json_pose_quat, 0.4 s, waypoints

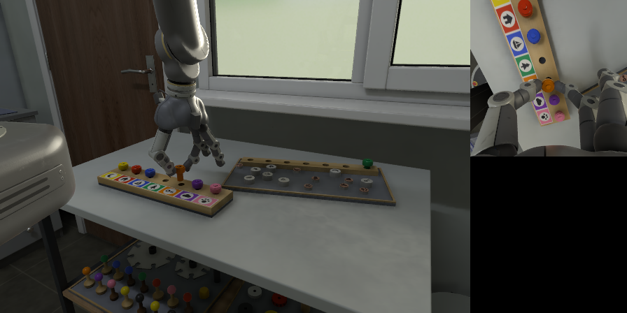R 510 -36 75, 11 17 -98, 83 -55 0, 20, tips 0 -24 175, 30 99 175, 0 20 178, -30 100 175. Base. Camera -116 -360 351, 90 27 -35, 28 -96 -2
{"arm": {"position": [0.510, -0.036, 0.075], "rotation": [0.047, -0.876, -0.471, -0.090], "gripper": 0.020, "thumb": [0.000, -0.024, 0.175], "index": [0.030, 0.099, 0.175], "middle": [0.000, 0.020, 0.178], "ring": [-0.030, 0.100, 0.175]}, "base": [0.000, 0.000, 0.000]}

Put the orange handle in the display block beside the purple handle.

{"arm": {"position": [0.511, -0.036, 0.071], "rotation": [0.049, -0.877, -0.469, -0.090], "gripper": 0.006, "thumb": [0.000, -0.011, 0.171], "middle": [0.000, -0.001, 0.169], "ring": [-0.030, 0.099, 0.175]}}
